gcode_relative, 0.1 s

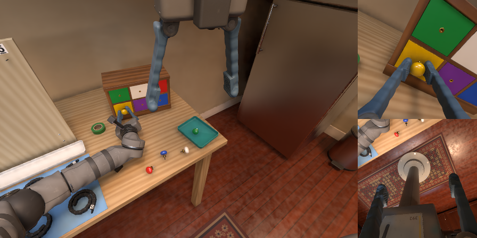R 327 -94 1255, 0 0 -100, 5 -100 0, 124. L 762 99 870, 98 14 -13, 18 -92 36, 23. Camera 100 -18 1430, 70 -16 -70, -22 -98 0

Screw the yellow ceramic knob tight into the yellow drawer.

T2 G91 G1 X0.8 Y-0.1 Z0.0 A11.7 B1.9 C-1.1 S18.1
